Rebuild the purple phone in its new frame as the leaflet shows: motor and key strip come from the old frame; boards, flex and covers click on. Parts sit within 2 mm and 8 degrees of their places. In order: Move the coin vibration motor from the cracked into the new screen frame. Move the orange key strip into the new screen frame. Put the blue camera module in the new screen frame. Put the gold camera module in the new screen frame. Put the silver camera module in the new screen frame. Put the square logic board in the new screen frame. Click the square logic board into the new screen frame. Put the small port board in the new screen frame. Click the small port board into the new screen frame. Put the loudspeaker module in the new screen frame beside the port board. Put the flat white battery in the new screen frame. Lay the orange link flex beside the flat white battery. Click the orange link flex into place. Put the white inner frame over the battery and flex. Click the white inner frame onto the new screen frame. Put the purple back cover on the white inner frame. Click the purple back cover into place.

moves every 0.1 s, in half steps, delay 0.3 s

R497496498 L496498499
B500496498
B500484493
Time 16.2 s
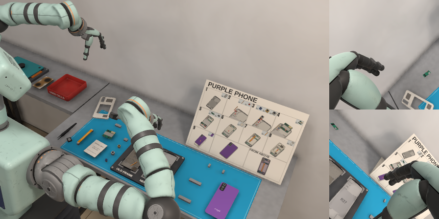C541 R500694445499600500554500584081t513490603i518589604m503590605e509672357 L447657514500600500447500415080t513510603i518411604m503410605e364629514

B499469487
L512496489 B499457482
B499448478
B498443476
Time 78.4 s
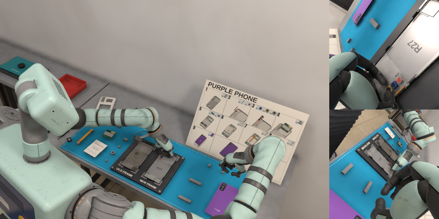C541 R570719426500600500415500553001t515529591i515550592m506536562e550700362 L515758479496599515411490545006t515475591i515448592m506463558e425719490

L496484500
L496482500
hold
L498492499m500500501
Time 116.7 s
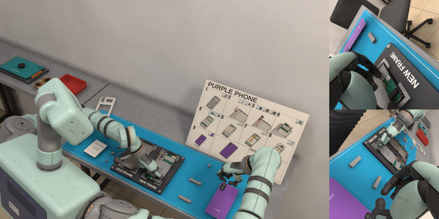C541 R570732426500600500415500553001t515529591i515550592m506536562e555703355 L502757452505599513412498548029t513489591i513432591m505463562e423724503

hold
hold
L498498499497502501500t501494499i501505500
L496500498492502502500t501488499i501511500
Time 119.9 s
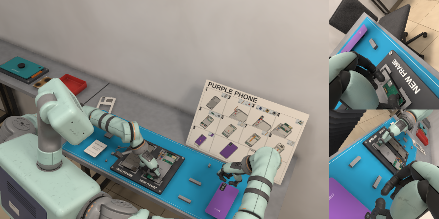C541 R570732426500600500415500553001t515529591i515550592m506536562e555703355 L501755450500600500414500551016t515480595i513440595m505463563e422723504

L497496501t500503498i500497498
L487486507500502500500t499507499i499492499
L475476514500504500500
L453480525500508500500
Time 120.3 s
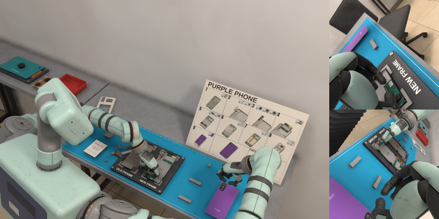C541 R570732426500600500415500553001t515529591i515550592m506536562e555703355 L501755450500600500414500551007t515475591i515446592m505463563e422723504

L431488536500512500500e434500526
L417494544500514500500t500501500
L411498548499516502500
L408498548499516502500
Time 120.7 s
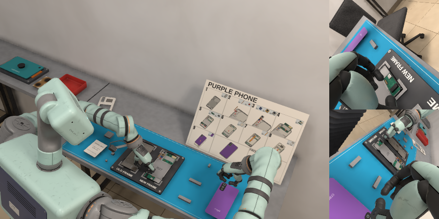C541 R570732426500600500415500553001t515529591i515550592m506536562e555703355 L492751456501600500417501556018t514482590i514439592m505463563e413721509

L409498551499516502500
L409498551499516502500
L408498548499518502500e401484499
L408500548501518503500
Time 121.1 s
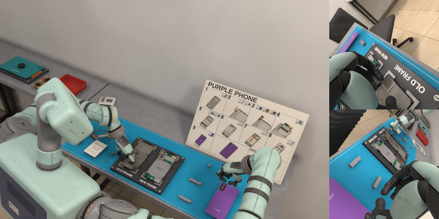C541 R570732426500600500415500553001t515529591i515550592m506536562e555703355 L473751467501600500424501565019t514482590i514439592m505463563e391719514

L407500550501516503500
L409498551499516502500
L410498549500516500500
L408500548500518500500
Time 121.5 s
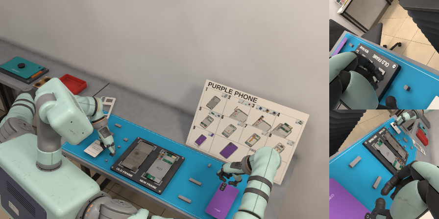C541 R569732426500600500415500553001t515529591i515550592m506536562e555703355 L453751477501600500433500574019t514482590i514439592m505463563e368713512

L407500550501518503500
L409498551501516503500
L410500549499516502500
L417506544499516502500
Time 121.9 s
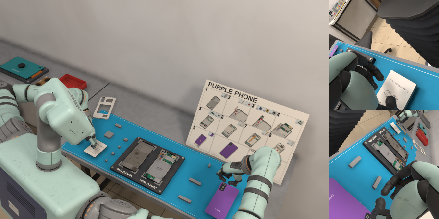C541 R569732426500600500415500553001t515529591i515550592m506536562e555703355 L433751488501600500443500582019t514482590i514439592m505463563e350703506

L429512539499512502500
L452522526502508501500
L474528511502504501500
L489518503
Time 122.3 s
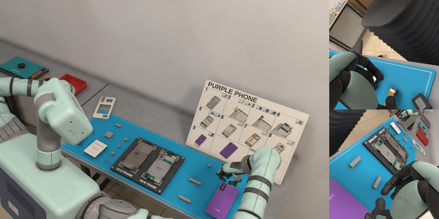C541 R569732426500600500415500553001t515529591i515550592m506536562e555703355 L416753498501600499452501588019t514482590i514439592m505463563e340692499

L496504500
hold
hold
L498506499500502500500
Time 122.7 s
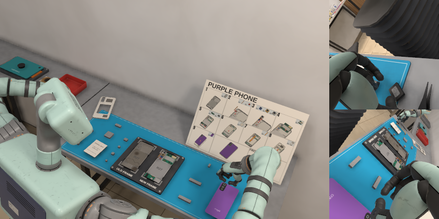C541 R569732426500600500415500553001t515529591i515550592m506536562e555703356 L413757500500600500453500588019t514482590i514439592m505463563e339692499

L496518498
L496520498
L498514499
L498506499
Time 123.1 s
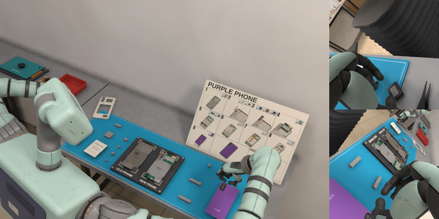C541 R569732426500600500415500553001t515529591i515550592m506536562e555703356 L413759500500600500454500589019t514482590i514439592m505463563e339694499

hold
L499498497
hold
Lt500498500i500503500
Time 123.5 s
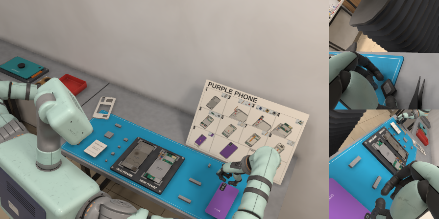C541 R569732426500600500415500553001t515529591i515550592m506536562e555703356 L413762500500600500454500589019t514482590i514439592m505463563e339696499

Lt501495500i501505500
Li501505500
Lt500497500i500505500
Lt500498500i500505500
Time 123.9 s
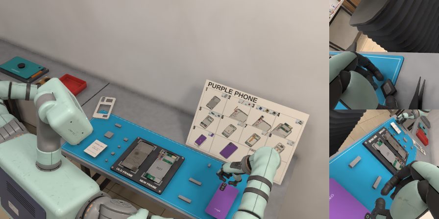C541 R569732426500600500415500553001t515529591i515550592m506536562e555703356 L413762500500600500454500589016t514481590i514441592m505463563e339696499

Li501505500
hold
Li501502499m500500499
Lt500498499i500503498m500500497
